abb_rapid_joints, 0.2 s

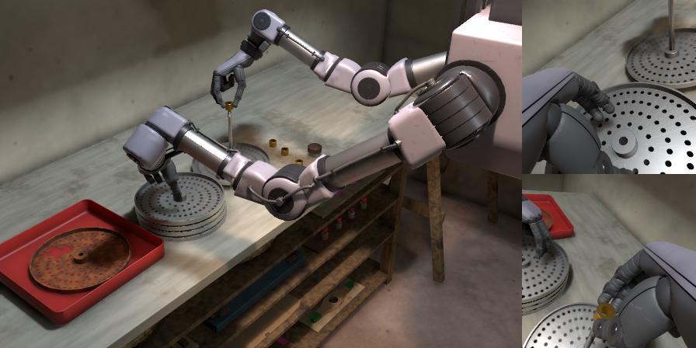R joints 59 -16 57 21 -87 -13, 686 0 204, -18 27 -95, 81 59 1, 14, tips 15 31 124, 22 61 125, 5 60 125, -12 43 56, -28 40 51. L joints 45 12 64 45 -88 -30, 654 260 89, -15 -25 -96, -81 58 -3, 68, tips 15 -5 124, 24 -89 125, 5 -88 125, -11 -40 66, -27 -38 59. Torso joints 459. Base. Camera -219 1122 866, 50 -69 -52, -82 -58 -1
T_ROB_R: MoveAbsJ [59.0,-16.2,57.3,20.9,-87.5,-13.3], vmax, fine, tool0;
T_ROB_R: g_MoveTo 13.6;
T_ROB_R: Set_thumb [15.0,31.5,123.7];
T_ROB_R: Set_index [21.6,60.6,125.3];
T_ROB_R: Set_middle [5.0,59.6,124.9];
T_ROB_R: Set_ring [-11.8,43.0,55.7];
T_ROB_R: Set_little [-27.7,39.9,51.0];
T_ROB_L: MoveAbsJ [45.3,12.2,64.0,45.1,-87.6,-30.2], vmax, fine, tool0;
T_ROB_L: g_MoveTo 68.2;
T_ROB_L: Set_thumb [15.0,-5.3,124.0];
T_ROB_L: Set_index [24.3,-88.5,125.5];
T_ROB_L: Set_middle [5.0,-88.4,125.0];
T_ROB_L: Set_ring [-11.3,-40.4,65.6];
T_ROB_L: Set_little [-27.1,-37.7,59.4];
Set_torso [458.6];
Set_base [0.0,0.0,0.0];

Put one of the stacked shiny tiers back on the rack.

T_ROB_R: MoveAbsJ [58.6,-16.3,57.6,20.7,-87.4,-13.3], vmax, fine, tool0;
T_ROB_R: g_MoveTo 0.5;
T_ROB_R: Set_thumb [17.1,48.9,117.7];
T_ROB_R: Set_index [20.6,49.6,121.3];
T_ROB_R: Set_middle [5.0,51.6,121.0];
T_ROB_R: Set_ring [-11.6,43.1,55.7];
T_ROB_R: Set_little [-27.5,39.9,50.9];
T_ROB_L: MoveAbsJ [44.5,11.5,63.5,44.5,-86.3,-30.8], vmax, fine, tool0;
T_ROB_L: g_MoveTo 59.1;
T_ROB_L: Set_thumb [15.0,-12.3,124.0];
T_ROB_L: Set_index [24.3,-83.5,125.5];
T_ROB_L: Set_middle [5.0,-83.4,125.0];
T_ROB_L: Set_ring [-11.5,-40.3,65.7];
T_ROB_L: Set_little [-27.6,-37.6,58.9];
